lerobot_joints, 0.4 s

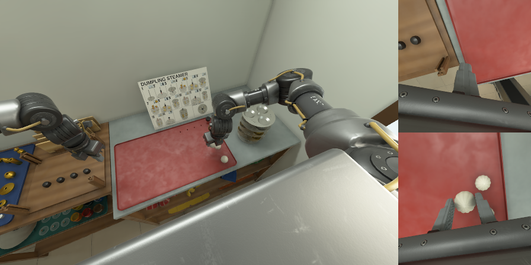R joints 73 38 -102 114 -71 -33 -17, 456 -240 105, 21 0 -98, 0 -100 0, 39. L joints 95 34 -116 100 -67 1 -55, 520 267 187, 0 0 -100, -50 -87 0, 0. Torso joints 860. Base. Head -22 54. Camera 117 -27 746, 54 -22 -81, -37 -93 0
{"right_j1.pos": 73.3, "right_j2.pos": 37.5, "right_j3.pos": -101.8, "right_j4.pos": 114.1, "right_j5.pos": -71.2, "right_j6.pos": -32.7, "right_j7.pos": -16.5, "right_grip.pos": 36, "left_j1.pos": 95.4, "left_j2.pos": 33.6, "left_j3.pos": -115.6, "left_j4.pos": 99.6, "left_j5.pos": -67.0, "left_j6.pos": 0.8, "left_j7.pos": -55.0, "left_grip.pos": 0, "t1.pos": 860.0, "forward.pos": 0.0, "left.pos": 0.0, "turn_left.pos": 0.0, "pan.pos": -21.9, "tilt.pos": 54.3}

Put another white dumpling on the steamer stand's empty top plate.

{"right_j1.pos": 74.9, "right_j2.pos": 38.4, "right_j3.pos": -103.1, "right_j4.pos": 115.1, "right_j5.pos": -70.8, "right_j6.pos": -31.7, "right_j7.pos": -16.2, "right_grip.pos": 31, "left_j1.pos": 95.5, "left_j2.pos": 33.6, "left_j3.pos": -115.6, "left_j4.pos": 99.7, "left_j5.pos": -67.1, "left_j6.pos": 0.7, "left_j7.pos": -54.8, "left_grip.pos": 0, "t1.pos": 860.1, "forward.pos": -0.2, "left.pos": -0.1, "turn_left.pos": 0.0, "pan.pos": -22.0, "tilt.pos": 54.3}
